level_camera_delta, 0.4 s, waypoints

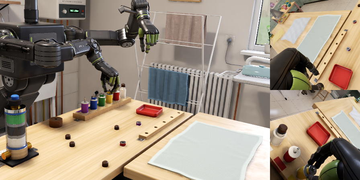R -94 389 1400, 0 100 -1, 98 0 -20, 17, tips 14 28 125, 24 59 126, 6 61 125, -10 43 56, -22 41 51. L 59 194 1419, 0 100 0, -50 0 87, 8, tips 15 -30 125, 16 -64 126, 6 -43 74, -10 -40 66, -21 -39 59. Base. Camera 476, 2 26 96, 100 -6 0

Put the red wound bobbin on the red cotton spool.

R500460490500500500527t501489500i499516500m500516500r500498506l500498505 L500500500499501500501t500500500i500500500m500500500r500500500l500500499 B500499500
